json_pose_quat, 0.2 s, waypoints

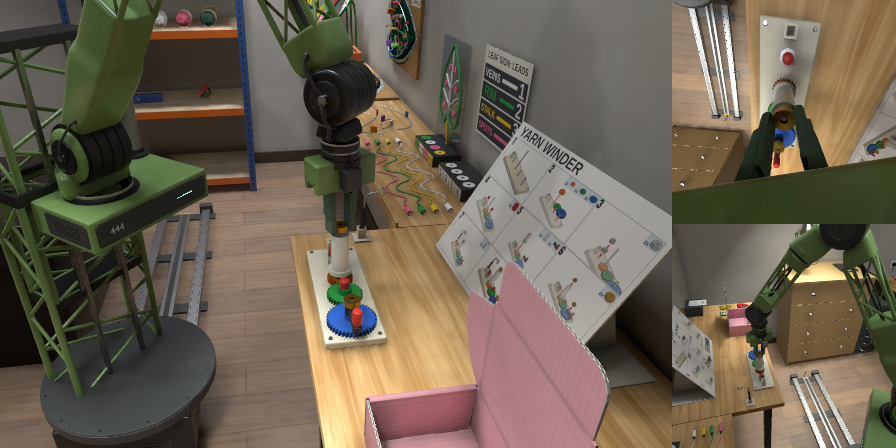R 719 0 122, 0 0 -100, 49 87 0, 25. Base. Camera 1128 -697 580, -45 75 -48, 86 51 0
{"arm": {"position": [0.719, 0.000, 0.122], "rotation": [0.002, 0.254, 0.967, -0.001], "gripper": 0.025}, "base": [0.000, 0.000, 0.000]}

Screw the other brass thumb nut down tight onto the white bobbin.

{"arm": {"rotation": [0.002, 0.321, 0.947, -0.001], "gripper": 0.017}}
